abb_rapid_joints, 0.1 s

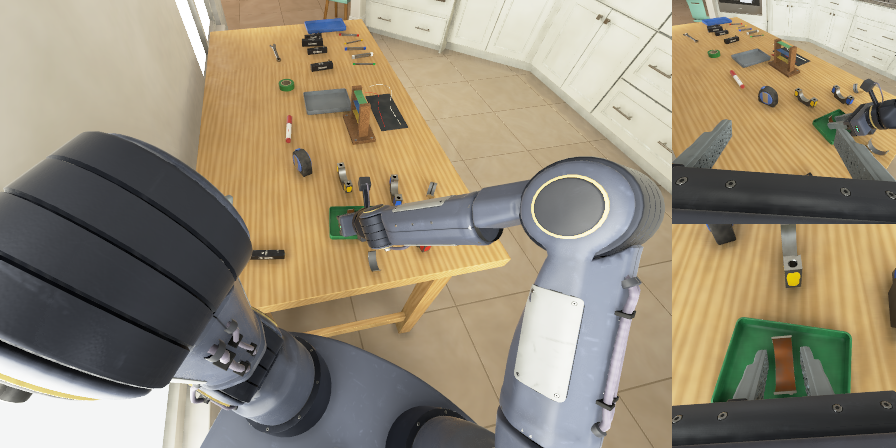R joints -31 57 13 102 67 -24 99, 474 174 21, 51 42 -75, 63 -77 0, 34. L joints 88 -30 -3 131 63 83 57, 254 385 267, 90 -12 -42, -14 -99 -2, 110. Torso joints 490. Camera 38 31 644, 53 23 -82, 41 -91 0
T_ROB_R: MoveAbsJ [-31.4,56.7,13.1,102.0,67.1,-23.7,99.3], vmax, fine, tool0;
T_ROB_R: g_MoveTo 33.7;
T_ROB_L: MoveAbsJ [87.5,-29.8,-3.4,131.0,63.0,83.3,57.4], vmax, fine, tool0;
T_ROB_L: g_MoveTo 110.0;
Set_torso [490.4];

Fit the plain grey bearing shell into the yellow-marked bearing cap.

T_ROB_R: MoveAbsJ [-31.9,55.7,12.6,102.1,69.3,-23.1,97.6], vmax, fine, tool0;
